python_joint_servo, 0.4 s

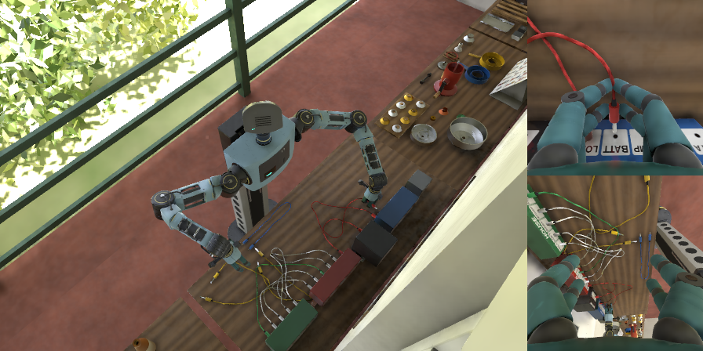R joints 69 117 -55 123 121 -93 -158, 291 -408 1137, 5 25 -97, -98 17 0, 88, tips 19 -52 131, 19 52 131, -19 52 131, -19 -52 131. L joints 63 58 -87 89 75 -69 -59, 481 324 843, 2 0 -100, 2 100 0, 0, tips 19 2 132, 19 -8 133, -19 -13 130, -19 11 130. Torso joints 759. Base. Camera 780 -662 2594, -40 35 -85, 71 70 -5
right.servo_j([1.211, 2.044, -0.965, 2.153, 2.108, -1.616, -2.765])
right.gripper.move(0.088)
right.move_thumb(0.019, -0.052, 0.131)
right.move_index(0.019, 0.052, 0.131)
right.move_middle(-0.019, 0.052, 0.131)
right.move_ring(-0.019, -0.052, 0.131)
left.servo_j([1.107, 1.015, -1.518, 1.546, 1.316, -1.211, -1.023])
left.gripper.move(0.000)
left.move_thumb(0.019, 0.002, 0.132)
left.move_index(0.019, -0.008, 0.133)
left.move_middle(-0.019, -0.013, 0.130)
left.move_ring(-0.019, 0.011, 0.130)
torso.move(0.759)
base.move(0.000, 0.000, 0.000)

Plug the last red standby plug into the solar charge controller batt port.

right.servo_j([1.211, 2.043, -0.965, 2.152, 2.107, -1.616, -2.765])
right.move_thumb(0.019, -0.053, 0.131)
right.move_index(0.019, 0.052, 0.132)
right.move_middle(-0.019, 0.053, 0.131)
left.servo_j([1.099, 1.020, -1.517, 1.549, 1.292, -1.174, -1.014])
left.move_thumb(0.019, -0.020, 0.118)
left.move_index(0.019, 0.026, 0.109)
left.move_middle(-0.019, 0.016, 0.114)
left.move_ring(-0.019, -0.018, 0.113)
